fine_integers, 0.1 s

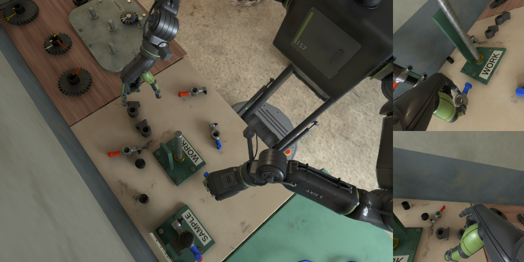R 560 -236 133, 16 39 -91, 93 -38 0, 61, tips 15 -5 124, 15 99 125, 6 44 74, -10 41 66, -21 39 60. L 527 98 45, 1 1 -100, -90 44 -1, 14, tips 15 -27 124, 15 -67 125, 6 -44 70, -10 -40 62, -21 -40 56. Camera 688 134 796, -27 -26 -93, -78 62 6
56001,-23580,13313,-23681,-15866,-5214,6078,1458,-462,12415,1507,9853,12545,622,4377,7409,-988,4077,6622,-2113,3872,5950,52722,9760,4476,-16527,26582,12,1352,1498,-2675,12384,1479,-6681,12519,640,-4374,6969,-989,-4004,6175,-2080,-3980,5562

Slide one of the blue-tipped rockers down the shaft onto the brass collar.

55986,-23603,13325,-23680,-15862,-5223,6084,1464,-475,12412,1512,9848,12548,623,4378,7420,-990,4077,6632,-2086,3876,5956,52673,9789,6139,-17833,25736,53,0,1595,-3723,12185,1629,-5730,12319,640,-4373,6673,-988,-4003,5876,-2082,-3968,5365
